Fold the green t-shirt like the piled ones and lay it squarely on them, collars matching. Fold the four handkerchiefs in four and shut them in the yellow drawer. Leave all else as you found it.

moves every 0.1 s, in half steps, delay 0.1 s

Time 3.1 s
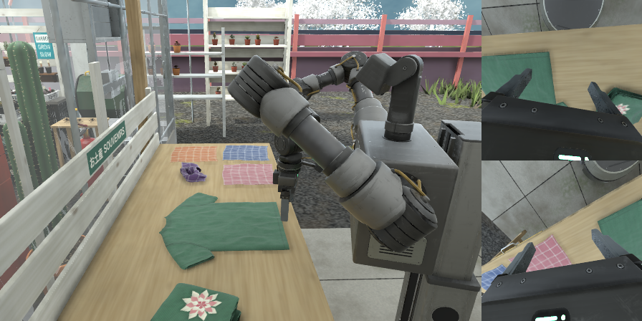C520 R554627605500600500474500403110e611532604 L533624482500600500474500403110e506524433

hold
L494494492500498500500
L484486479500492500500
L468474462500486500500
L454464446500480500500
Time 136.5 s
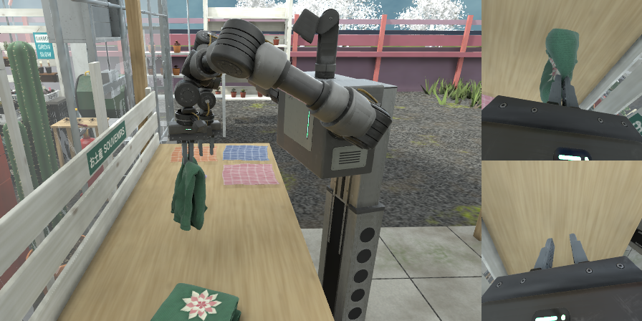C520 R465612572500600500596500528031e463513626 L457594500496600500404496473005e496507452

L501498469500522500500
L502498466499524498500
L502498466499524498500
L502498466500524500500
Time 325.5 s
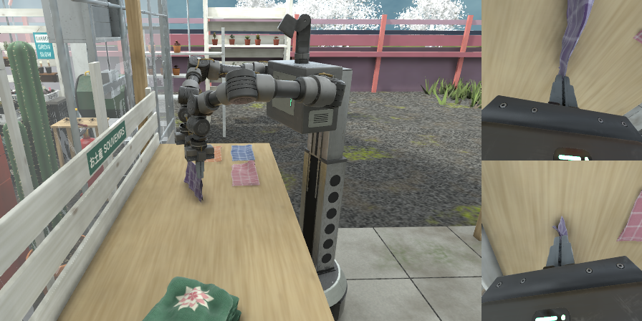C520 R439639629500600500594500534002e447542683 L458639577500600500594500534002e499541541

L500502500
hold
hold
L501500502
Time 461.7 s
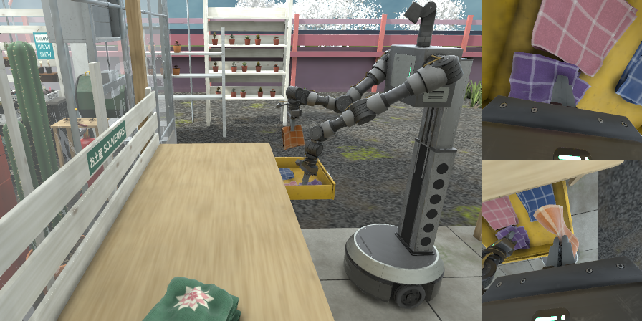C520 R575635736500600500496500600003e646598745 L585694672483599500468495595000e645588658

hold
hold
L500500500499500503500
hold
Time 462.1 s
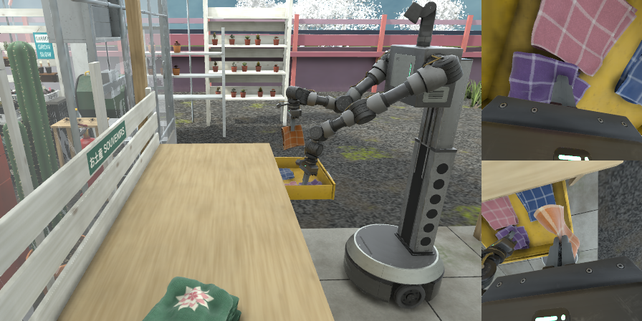C520 R575635736500600500496500600003e646598745 L585694672483599499468495595000e645588657

L500500500
hold
hold
L501502502500502500500
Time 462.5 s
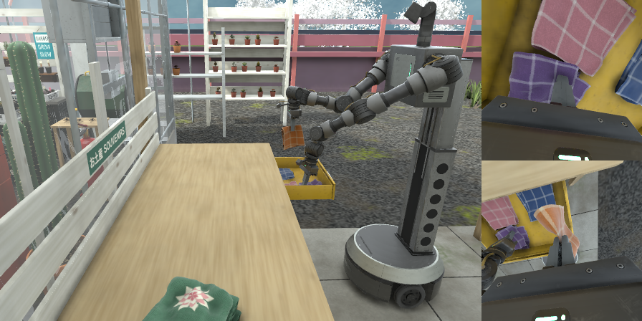C520 R575635736500600500496500600003e646598745 L585694673482598499468495595000e644588656

L502502504500504500500
L503502507500506500500
L502502510498508501500
L502502510498510501500
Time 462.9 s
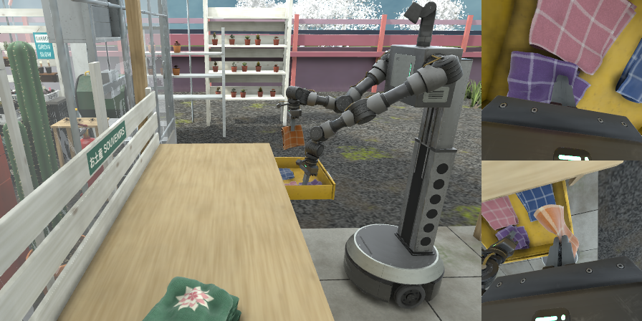C520 R575635736500600500496500600003e646598745 L585694673482598500471495596000e645588658

L504502514497510499500
L503500512497512499500
L505502515497512499500
L503502512498512501500
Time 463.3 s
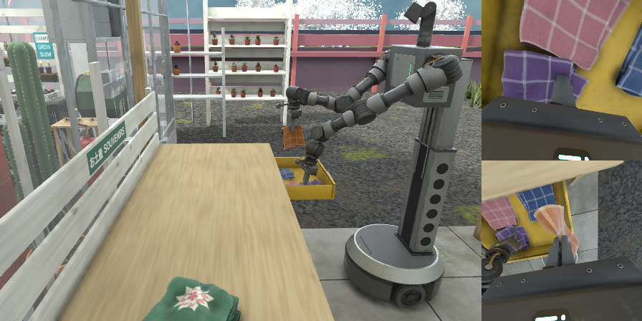C520 R575635736500600500496500600003e646598745 L586694676482598499479497598000e648590662

L505502515498512501500
L504500514498512501500
L504502514497512499500
L503502512497512499500
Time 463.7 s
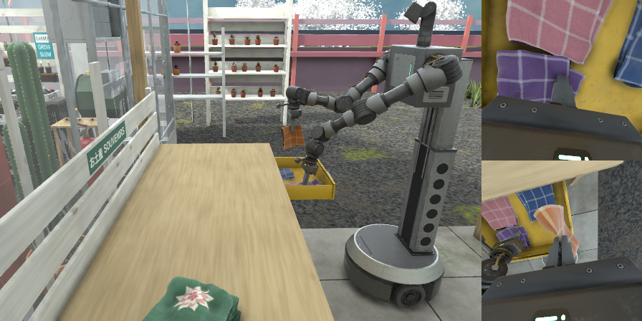C520 R575635736500600500496500600003e646598745 L586695679482598499487498599000e648590663

L504502514498512501500
L505500511498510501500
L503500507500508500500
hold
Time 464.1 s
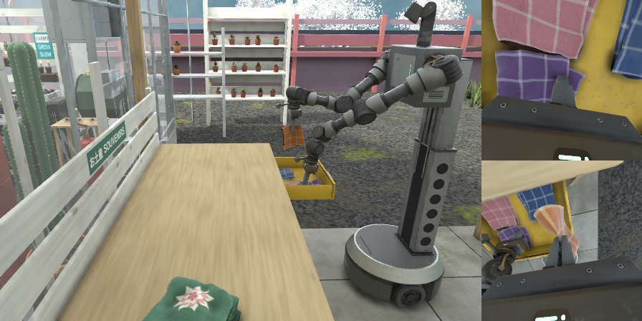C520 R575635736500600500496500600003e646598745 L587695681482598499495500600000e649590664

L501502502
hold
hold
hold
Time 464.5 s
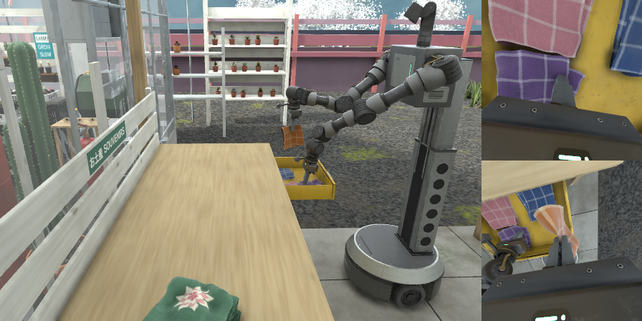C520 R575634736500600500496500600003e646598745 L587695682482598500496500600000e649590664

L501490497499500498500e485486491
L505476496e459464463
L504458494499500503500e436444421
L504444494499502507500e438440401
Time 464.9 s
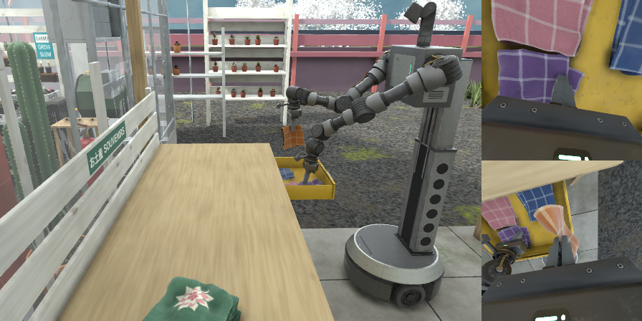C520 R575635737500600500496500600003e646598745 L588692681483598499496500600000e642583656

L507436492500502509500e449444407
L513434490500500509500e461448419
L517434484502500510500
L521438478504502514500
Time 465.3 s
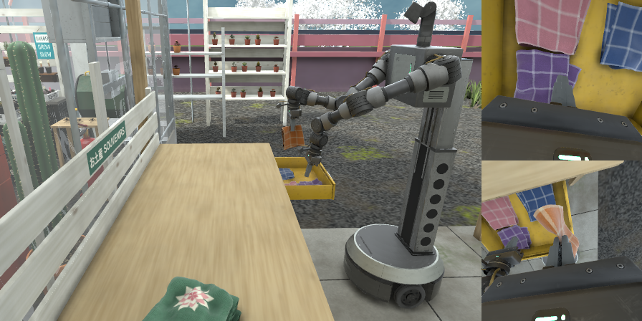C520 R575635736500600500496500600003e646598745 L589679679476597499496500600000e633572638

L524444470504502514500
L528448465504502514500
L531454462503502516500
L532458459503502516500
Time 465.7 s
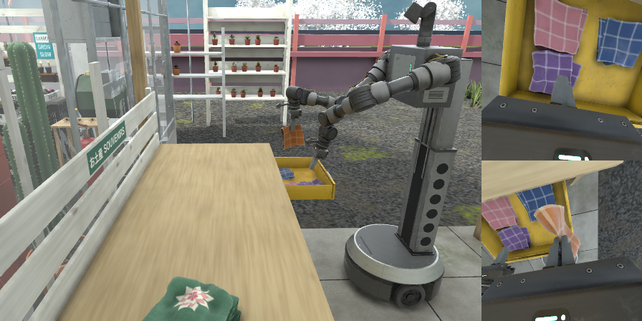C520 R575635736500600500496500600003e646598745 L594667673465594502498498600000e631565621

L534460458503502516500
L536464458504502518500
L539470456505502520500
L539472454504502523500
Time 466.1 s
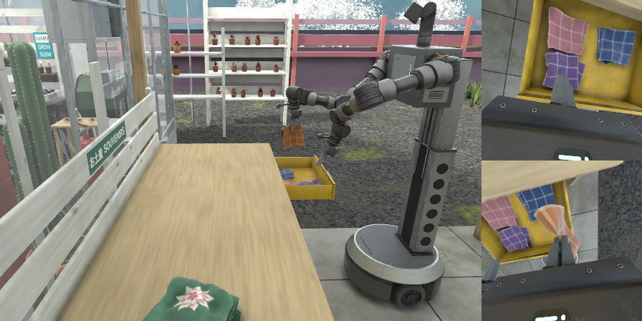C520 R575635736500600500496500600003e646598745 L602659664453588504500495600000e633561607

L537478459503502521500
L530488469503502516500
L520496480500500511500e510502478
Le501498497
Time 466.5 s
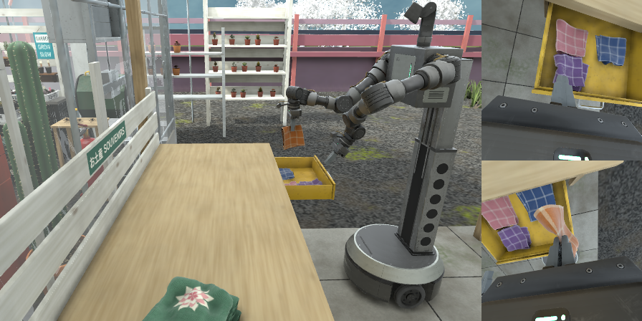C520 R575634736500600500496500600003e646598745 L609655657442581507502493600000e637562597

L500500500500500500500
hold
L500500500
hold
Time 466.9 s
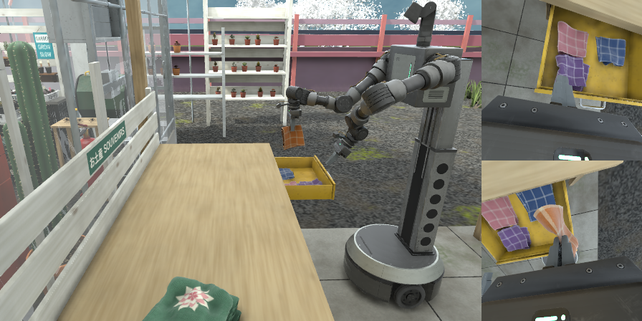C520 R575635736500600500496500600003e646598745 L609655656441581506502493600000e637561597

hold
hold
hold
hold
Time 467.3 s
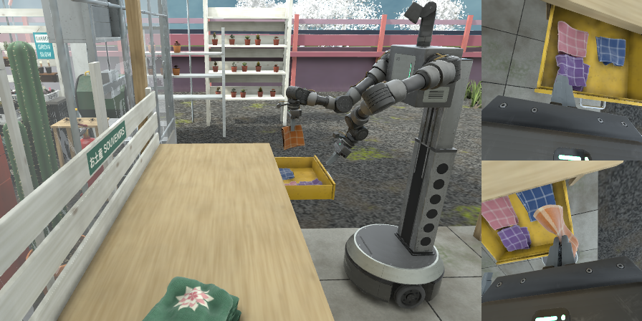C520 R575635736500600500496500600003e646598745 L609655656441581506502493600000e637561597

hold
hold
hold
hold
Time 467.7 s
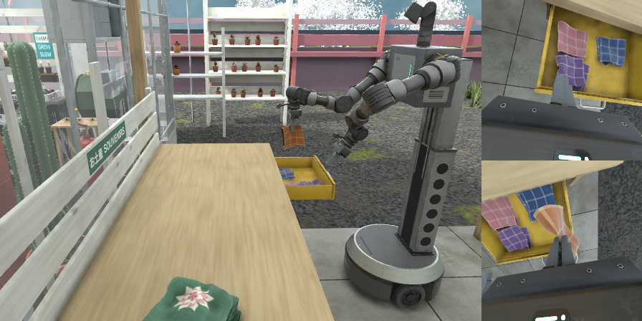C520 R575635736500600500496500600003e646598745 L609655656441581506502493600000e637561597

hold
hold
hold
hold
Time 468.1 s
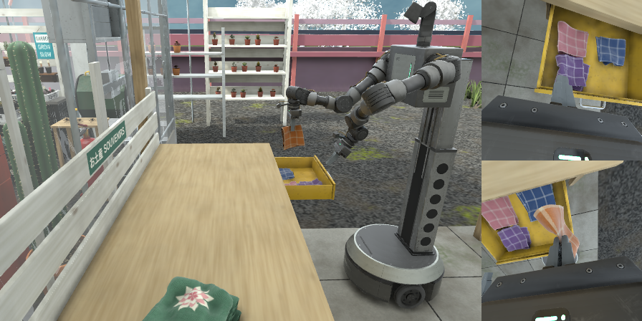C520 R575635736500600500496500600003e646598745 L609655656441581506502493600000e637561597

R503510497
R507522492499500503500
R512532484500502504500
R517536475501502506500
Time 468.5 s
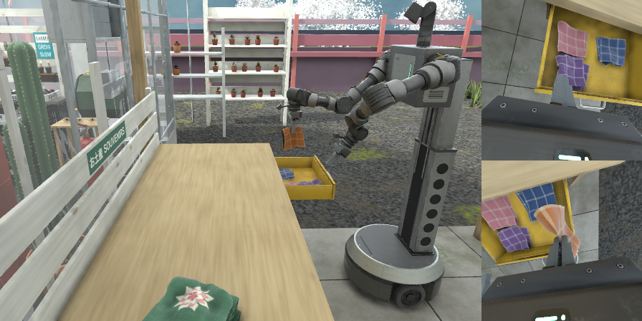C520 R576638735499600500496500600003e648600745 L609655656441581506502493600000e637561597

R520538467
R521536464500500504500
R520532462498500505500
R523530459498500505500
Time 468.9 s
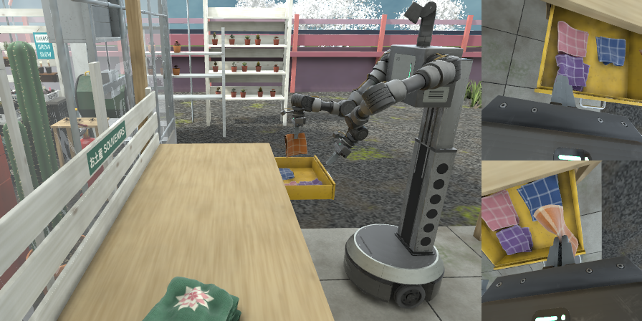C520 R580646728495600500497500600003e654605744 L609655656441581506502493600000e637561597

R524526456497500503500
R523524454497500503500
R522524455500500504500
R522524455500500504500
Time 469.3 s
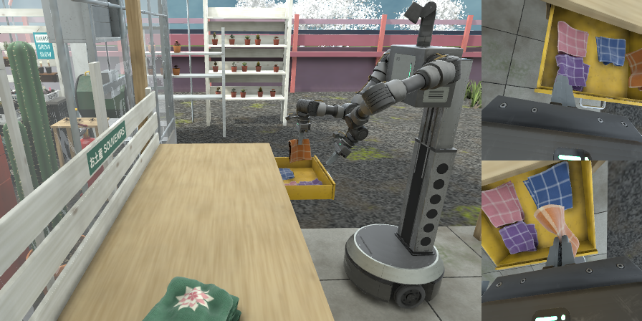C520 R585651718492600499497501600003e659609742 L609655656441581506502493600000e637561597

R521524458497500503500
R520526456497500503500
R520528456498500505500
R518530457498500505500
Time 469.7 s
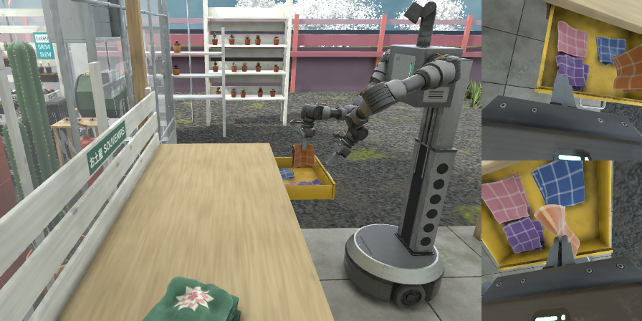C520 R589657709489599498497502600003e662611741 L609655656441581506502493600000e637561597

R515528456498500505500
R514528457499500507500
R512536464497500508500
R510542478496500506500
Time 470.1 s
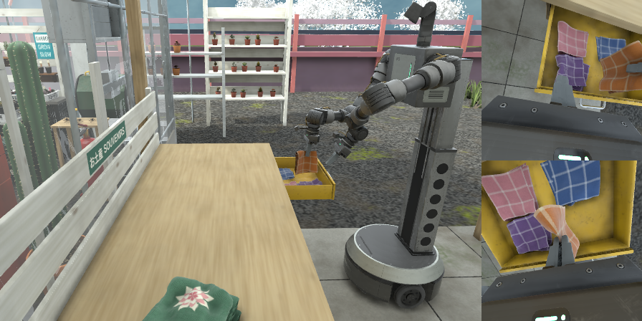C520 R592663701484599497497503600003e664613742 L609655656441581506502493600000e637561597

R506546499493500503500
R503542516492500501500
R503536531492500501500
R502528543489500500500
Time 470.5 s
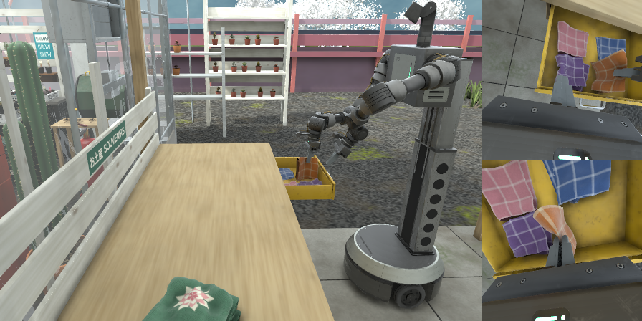C520 R593672703483598492497507600003e666615747 L609655656441581506502493600000e637561597

R502524548487500499500
R501524546483500501500e525518522
R501528541480500500500e524516520
R501530541480500500500e517512519
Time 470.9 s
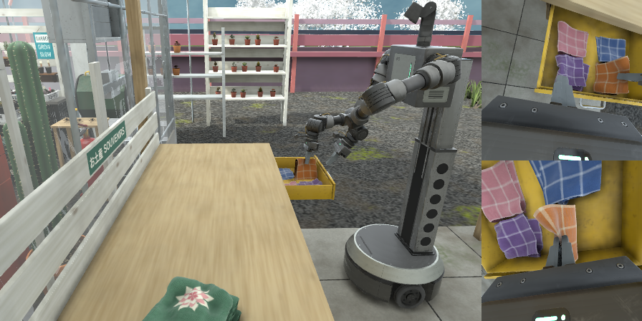C520 R593677712483597481497519598003e670619752 L609655656441581506502493600000e637561597

R498534540480500500500e510508522
R499536538480500500500
R498536536479500498500
R499534533479500498500
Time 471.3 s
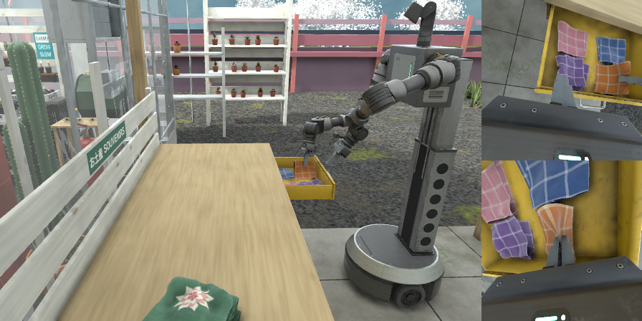C520 R593685720484593467497533594003e671620757 L609655656441581506502493600000e637561597

R499528527482500499500
R499520518487500501500
R500510509492500501500
hold
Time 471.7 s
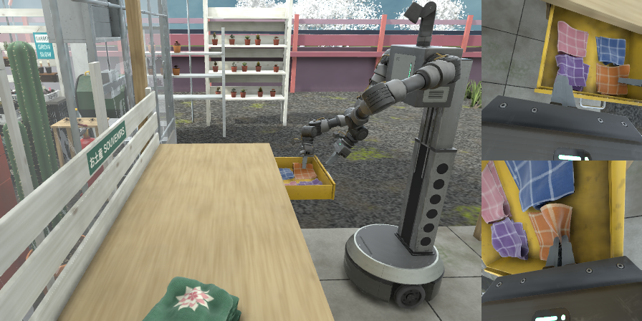C520 R593689724484589458497542591003e670619761 L609655656441581506502493600000e637561597

hold
hold
R501500502502502499515
hold
hold
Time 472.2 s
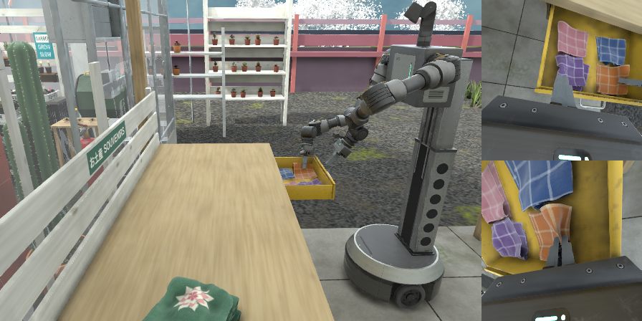C520 R593689724484589458497542591014e670619761 L609655656441581506502493600000e637561597

R500498500
R501494506502500499500
R499490513504500498500
R499486518506500499500
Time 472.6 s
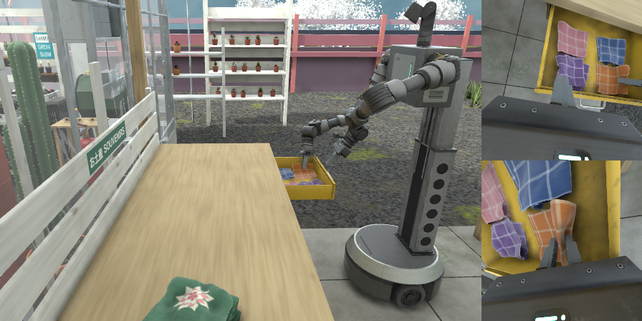C520 R593688725484590459498541591018e670619761 L609655656441581506502493600000e637561597

R499478518509500500500 L503498501
R500464515511500500500 L511498504499500503500
R499452513513500501500 L520500511497500508500
R500448509515500500500e502502475 L532502518498498510500
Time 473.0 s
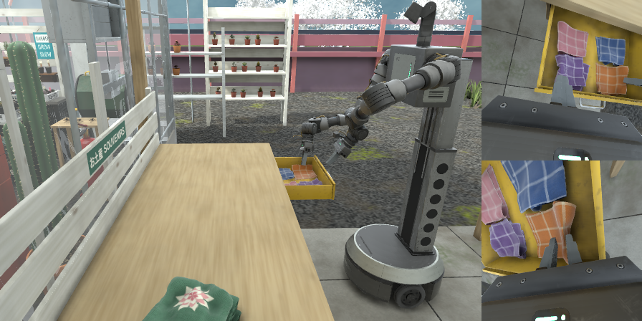C520 R593683729484592465498535594018e671620761 L610655657440580506502494600000e636562599

R501448506515500500503 L539502524498498510500
R499448503513500501500 L542504525497498508500
R497448503513500505515 L539508529495498509500
R493448510511502510500 L535508528498498510500e551612525
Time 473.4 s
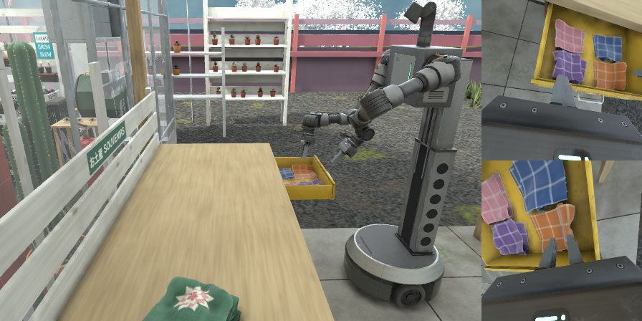C520 R593672730483595475498525597027e671620755 L618656662435576504501496600000e639575605

R489446516511504515511 L529508526498498510500e578634509
R487446519511504515500 L523510518497496508500e594630495
R487448519511502515514 L520512515496496506500e584602497
R486448522510502517500 L517510514497498508500e554560504
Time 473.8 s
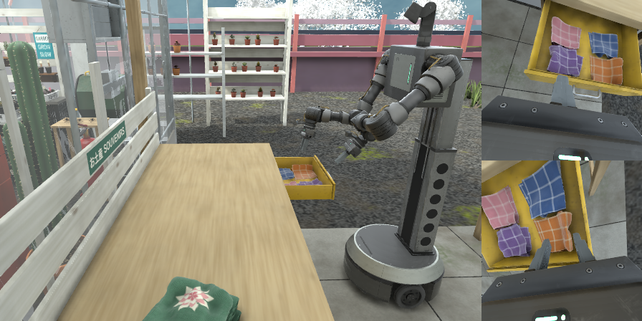C520 R591661733473595483498517598051e673620752 L624658667431573501499497600000e655599606

R486448524508502518522 L516510517497498508500e531536510
R486448524508502518500 L514508518499498507500e516520512
R486446524509502520528 L516508517498498505500e508512514
R486446524511502519500 L513508514498500505500e500504515
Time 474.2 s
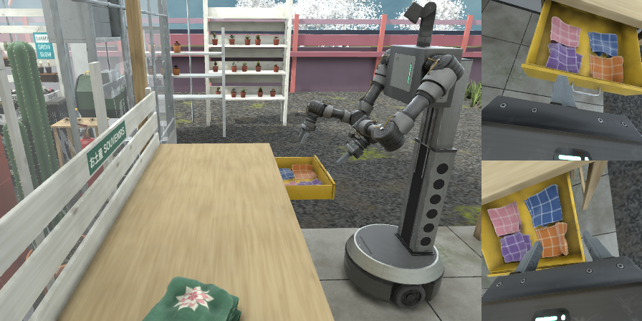C520 R588650738460591489497511599086e674621753 L627660670428569499498499600000e660605608

R486448524511502519517 L510510513498500505500e494500516
R489458520507500516500 L508508512500500504500e492498512
R492470517505500511500 L505506506e494498507
R497484508502500505500 L502502504e495496504
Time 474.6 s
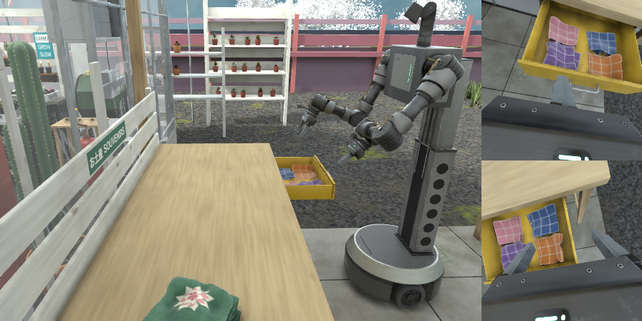C520 R585640742449586495497504600110e674622756 L629661673426567498498500600000e659605611

Le499498503
hold
R500500500
hold
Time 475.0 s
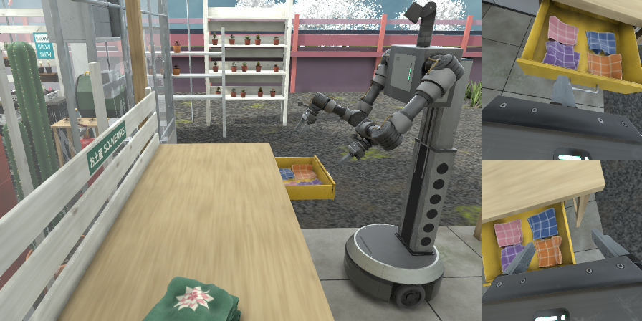C520 R585639743448585496497503600110e674621757 L629662673426567498498500600000e658605611

R500504500e502504504 L500504500
R500516500e502516504 L500516500e500516500
R500532500e501532502 L500532500e502532499
R500546500e500544511 L500548500e496540502
R499556498e501546526 L500556500e487534510
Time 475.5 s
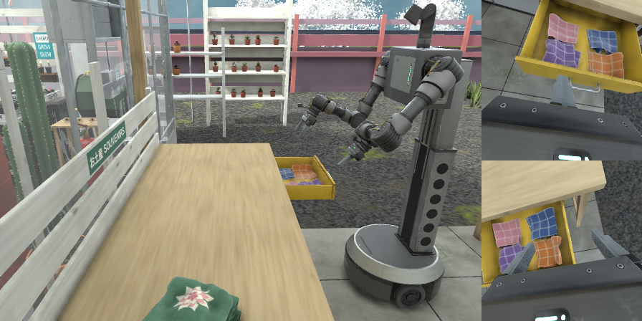C520 R585643743448585496497503600110e674627758 L629666673426567498498500600000e658610612

R500550500e499544518 L500550500e492536506
R501544502e501542506 L500544500e498540501
R500538500e500542496 L502540499e505544496
R501542497e500544500 L501542497e501544497
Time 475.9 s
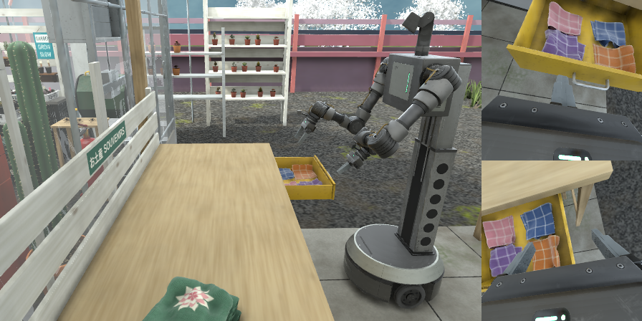C520 R585654743447585496497503600110e674636761 L629677673426567498498500600000e656618613

R499540498e498542496 L499540498e503544497
R501532502e498540481 L498532501e509548491
R501516502e499528472 L501518502e514542487
Re499512483 Le509520491
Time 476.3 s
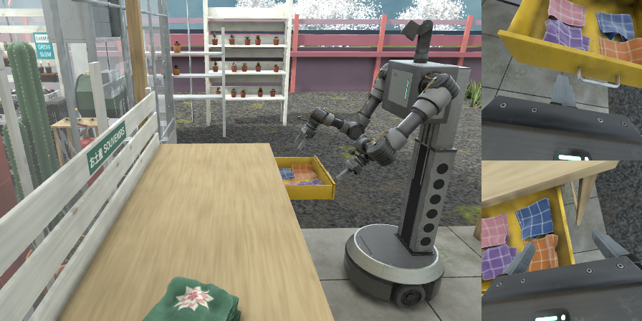C520 R585661743448585496497503600110e674644757 L629684673426567498498500600000e658627611

hold
R500500500
hold
hold
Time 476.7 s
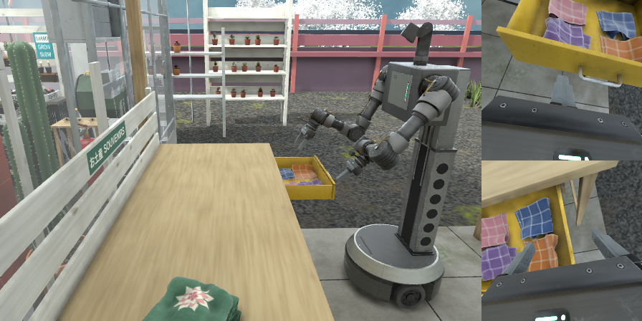C520 R585661743448585496497503600110e674644757 L629684673426567498498500600000e658627611

R505508487503500497460
R508516474505500491460
R509520467506500489460 L500500500
R509520467506500489460
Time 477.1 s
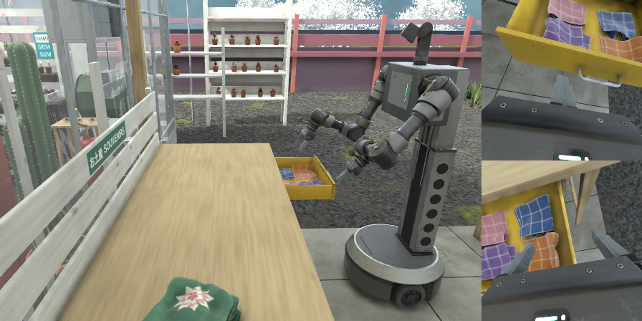C520 R586663740451587498497501600098e673643756 L629684673426567498498500600000e658627611

R510520469506500489460
R510522469506500489460
R511522471506500489460
R510524474507502486460
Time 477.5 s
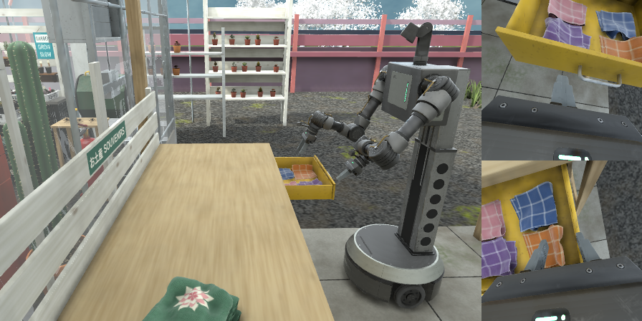C520 R588668733458591502497497600040e671642754 L629684673426567498498500600000e658627611

R511528475509502485467
R510530478509500485500
R512532482507500486500
R511532484507500486500
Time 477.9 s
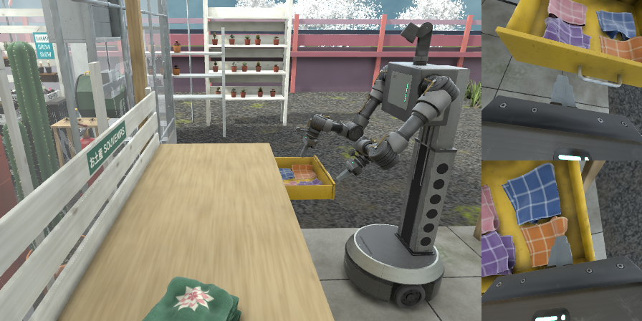C520 R590674728468594507497491600000e668640752 L629684673426567498498500600000e658627611

R510534487508502488500
R509536491508502488500
R507534497507502490500
R503528503506500493500
